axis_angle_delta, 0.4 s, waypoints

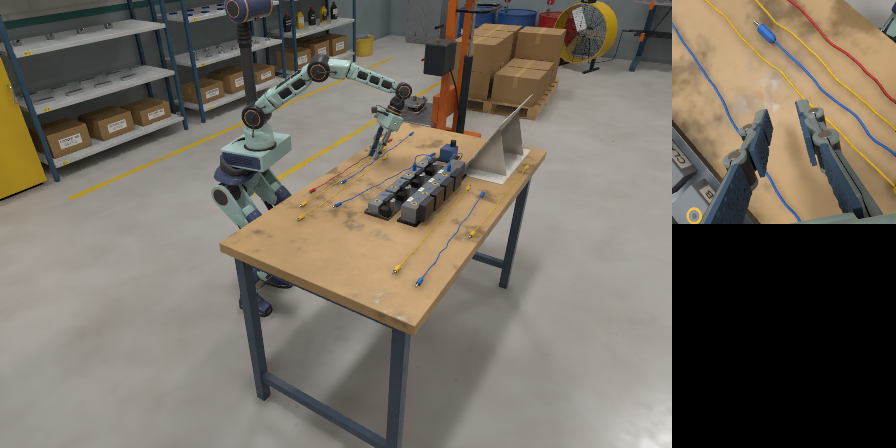R 557 64 105, -30 -34 -89, -75 66 0, 29. Base. Camera 1184 -1739 944, -35 77 -53, 92 40 -2

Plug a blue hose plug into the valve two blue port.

position: -4.9 -1.4 -1.5; rotation: -0.58 0.38 0.72 25.1
